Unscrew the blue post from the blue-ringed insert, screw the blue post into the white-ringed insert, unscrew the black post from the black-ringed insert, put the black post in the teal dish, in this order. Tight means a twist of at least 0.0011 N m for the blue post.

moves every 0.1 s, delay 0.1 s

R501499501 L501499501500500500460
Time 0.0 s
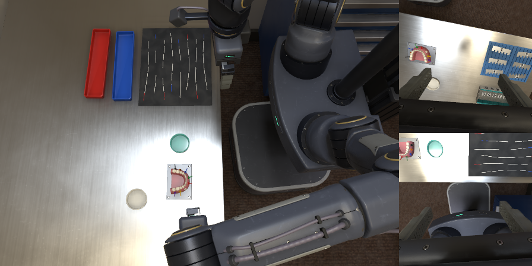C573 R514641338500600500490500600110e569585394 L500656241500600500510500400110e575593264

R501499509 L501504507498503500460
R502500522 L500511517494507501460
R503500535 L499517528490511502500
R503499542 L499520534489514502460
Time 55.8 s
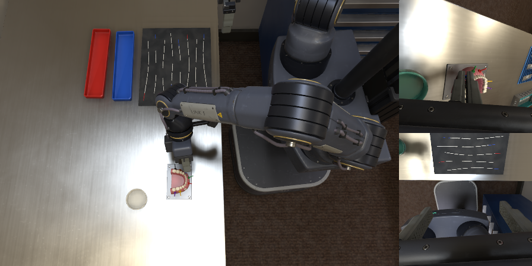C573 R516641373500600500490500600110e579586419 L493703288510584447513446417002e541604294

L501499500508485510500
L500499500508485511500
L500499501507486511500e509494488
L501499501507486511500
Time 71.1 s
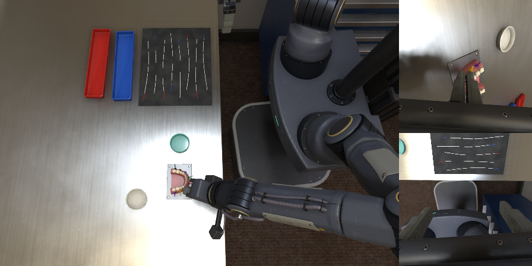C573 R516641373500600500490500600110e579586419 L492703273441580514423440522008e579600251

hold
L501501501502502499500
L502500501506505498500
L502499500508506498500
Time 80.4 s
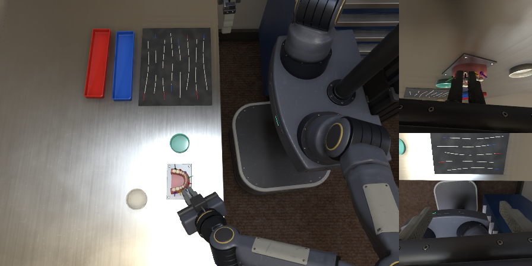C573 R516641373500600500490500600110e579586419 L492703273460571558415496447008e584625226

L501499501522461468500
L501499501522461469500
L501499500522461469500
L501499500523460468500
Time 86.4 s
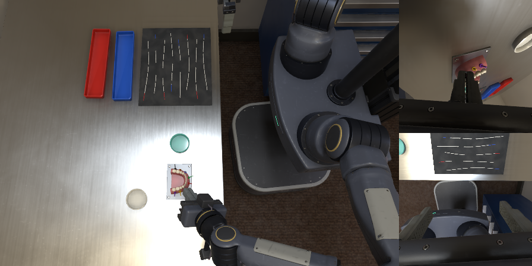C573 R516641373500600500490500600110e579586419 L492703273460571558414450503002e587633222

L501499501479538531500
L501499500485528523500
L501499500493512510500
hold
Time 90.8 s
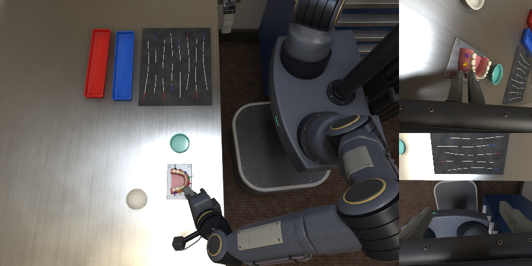C573 R516641373500600500490500600110e579586419 L492703273460571557474431567008e566603254

hold
hold
L501499501500500501497
hold
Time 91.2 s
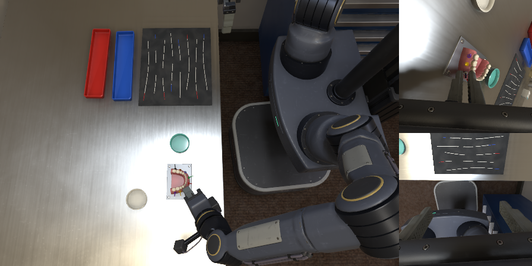C573 R516641373500600500490500600110e579586419 L492703273460571558467430564008e565603255

hold
hold
hold
L501499500500500500497
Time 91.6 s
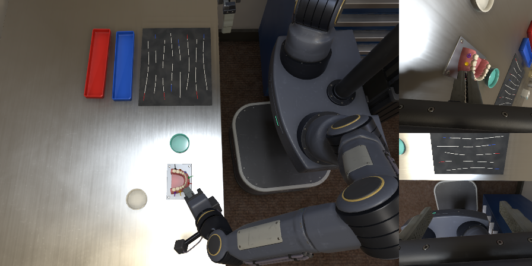C573 R516641373500600500490500600110e579586419 L492703273460571558467430563002e565603254

hold
hold
L501499500497505504504
L501499500488519516500
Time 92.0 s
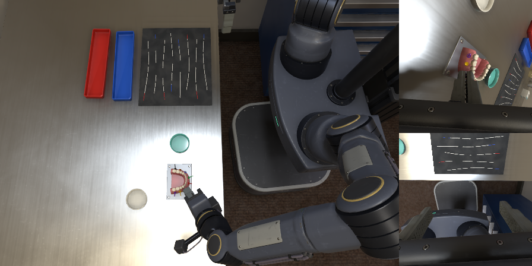C573 R516641373500600500490500600110e579586419 L492703273460571558468430564001e565603254

L501499500481533527500
L501499500478538531500
L500499500478540532500e507505488
L500499501477540532500
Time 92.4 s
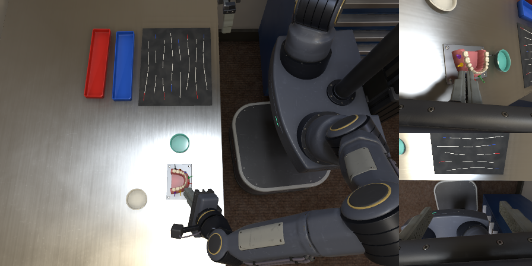C573 R516641373500600500490500600110e579586419 L492703273460571557528450582002e567603252

L501499501478539532500
L501499501478540533500
L501499501478539531500
L501499501478539532500
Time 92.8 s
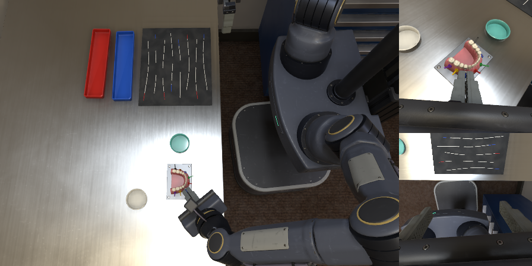C573 R516641373500600500490500600110e579586419 L492703273460571557583502556002e570605247

L501499501478539532500
L501499501477540532500
L501499501477540531500
L501499501478540532500e508511486
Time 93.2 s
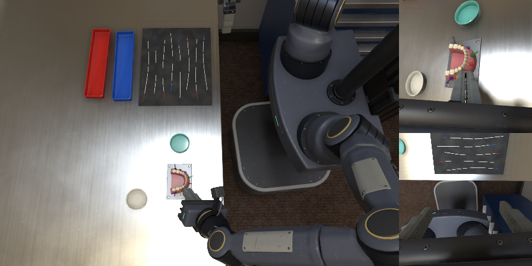C573 R516641373500600500490500600110e579586419 L492703273459572557585553494002e573608243

L501499501478540532500
L501499501478540532500
L501499501477541532500
L501499501478540532500
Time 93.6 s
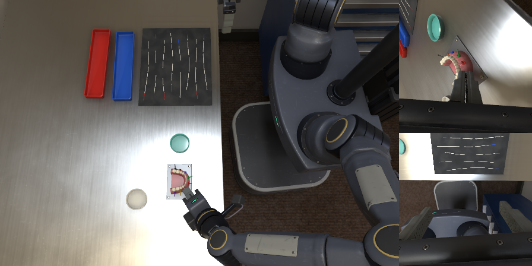C573 R516641373500600500490500600110e579586419 L492703273460571557533570436002e577612238

L501499501478540532500
L501499501477540533500
L501499501478539532500
L501499501478539532500e510519484
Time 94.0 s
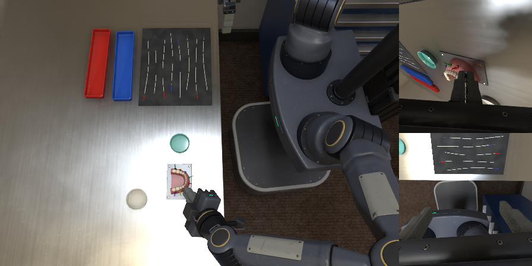C573 R516641373500600500490500600110e579586419 L492703273460571557458542419002e580617233

L501499501478540532500
L501499501478540532500
L501499501478539531500
L501499501478539532500
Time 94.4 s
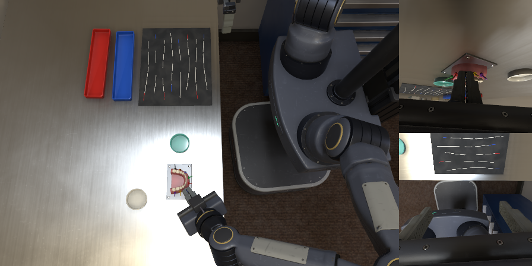C573 R516641373500600500490500600110e579586419 L492703273460571558412487455002e584625226

L501499501478539532500
L501499501478540532500
L501499501478540532500
L501499501479539532500
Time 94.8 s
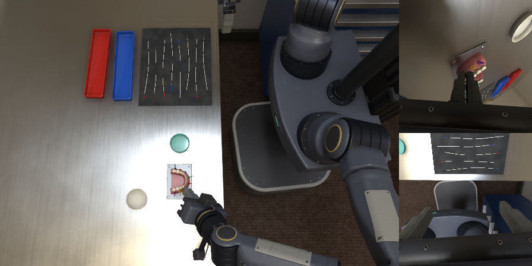C573 R516641373500600500490500600110e579586419 L492703273460572557422441520002e587634221

L501499500481534528500
L501499500489520517500
hold
hold
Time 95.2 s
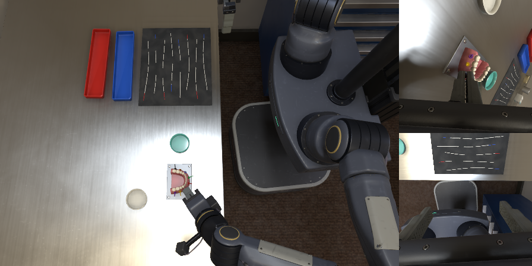C573 R516641373500600500490500600110e579586419 L492703273460571558459430558002e589643218

L501499501500500500510
L501499501499500500507
hold
hold
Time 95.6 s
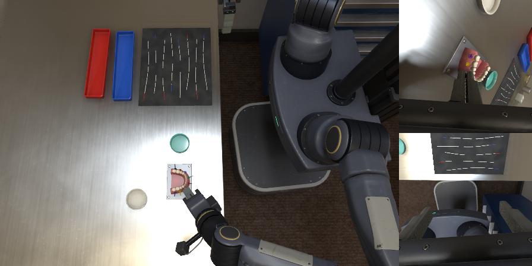C573 R516641373500600500490500600110e579586419 L492703273460571557459430559002e589643218

L501499500501499499500
L501499501507488490500
L501499501516473478500
L501499502521463471500
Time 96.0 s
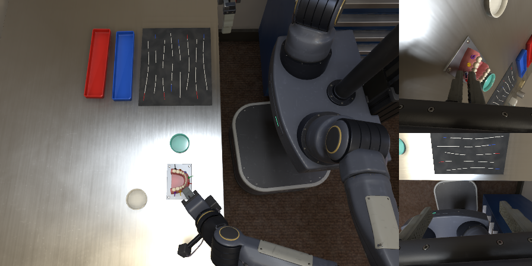C573 R516641373500600500490500600110e579586419 L492703273460571558446431548008e589642218

L500499500522460468500
L501499501522461468500
L501499501522460468500
L501499501522460468500
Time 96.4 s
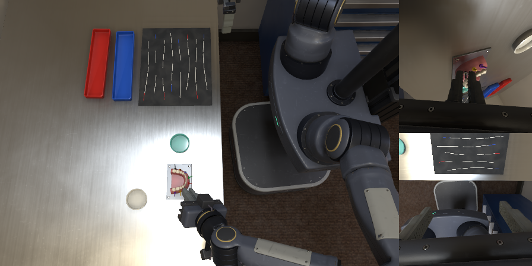C573 R516641373500600500490500600110e579586419 L492703273460571558409462484008e586631222

L501499500522461468500
L501499500522461469500
L500499501522461469500
L500499501522461469500
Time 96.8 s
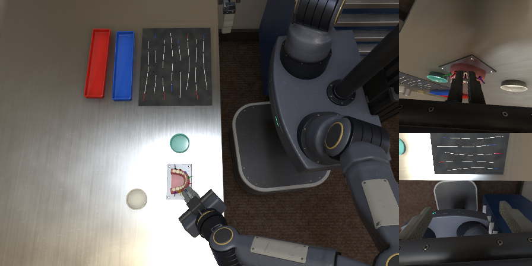C573 R516641373500600500490500600110e579586419 L492703273459571557431517430008e583622228

L501499501522461469500
L502499501522461468500
L501499501523461468500
L500499501522461469500
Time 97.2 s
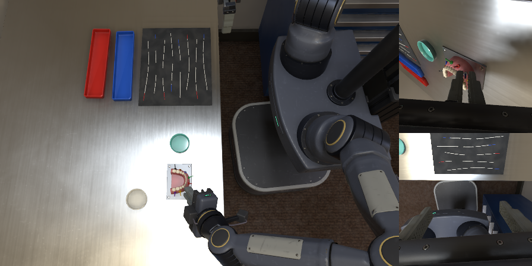C573 R516641373500600500490500600110e579586419 L493703273460571557496561421008e579615234

L501499500522460468500
L501499501522461469500
L501499501522461469500
L501499501522462469500
